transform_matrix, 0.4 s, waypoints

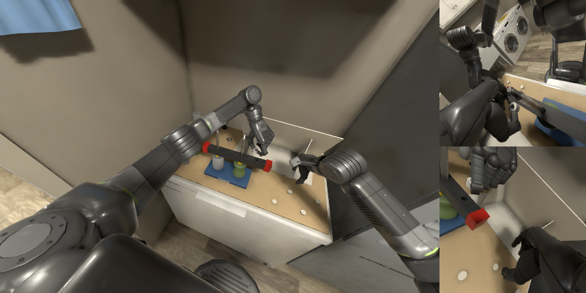R 501 -112 993, 0 2 -100, 96 27 1, 32, tips 15 14 124, 15 79 125, 6 43 74, -10 40 66, -22 39 59. L 519 62 1037, 1 0 -100, 56 83 1, 7, tips 18 -31 106, 19 -62 108, 6 -44 63, -10 -42 56, -22 -42 51. Base. Head 23 44. Camera 69 32 1481, 66 29 -70, 40 -92 0
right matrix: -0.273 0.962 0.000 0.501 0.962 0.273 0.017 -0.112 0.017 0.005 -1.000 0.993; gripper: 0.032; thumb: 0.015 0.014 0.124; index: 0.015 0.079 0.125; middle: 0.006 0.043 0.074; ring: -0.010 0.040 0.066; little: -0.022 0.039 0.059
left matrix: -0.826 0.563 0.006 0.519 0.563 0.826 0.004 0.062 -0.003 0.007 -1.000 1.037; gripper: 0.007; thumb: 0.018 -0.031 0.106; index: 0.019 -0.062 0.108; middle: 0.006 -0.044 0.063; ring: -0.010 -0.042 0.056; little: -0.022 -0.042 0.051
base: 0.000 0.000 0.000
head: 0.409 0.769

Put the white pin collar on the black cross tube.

right matrix: -0.273 0.962 0.001 0.501 0.962 0.273 0.016 -0.112 0.015 0.005 -1.000 0.993; little: -0.022 0.039 0.060
left matrix: -0.765 0.644 0.002 0.502 0.644 0.765 0.002 0.038 0.000 0.002 -1.000 1.031; gripper: 0.000; thumb: 0.018 -0.037 0.103; index: 0.020 -0.053 0.104; ring: -0.011 -0.043 0.056; little: -0.021 -0.041 0.052
